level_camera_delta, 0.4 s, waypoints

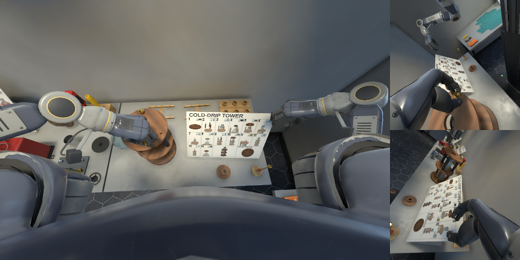R 352 516 261, -5 100 2, -95 -5 30, 33, tips 15 23 124, 24 70 125, 7 70 125, -10 40 66, -22 39 59. L -171 463 160, 4 100 0, -100 4 -5, 11, tips 16 -31 125, 24 -57 126, 6 -58 125, -10 -43 57, -22 -41 52. Base. Head -3 66. Camera 829, 0 91 41, 100 0 0

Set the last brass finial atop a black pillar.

R500501501500500500501t500500500l500500500 L536516557501500499489t502490498i499506498m500503499r500500500l500500500 B500500500
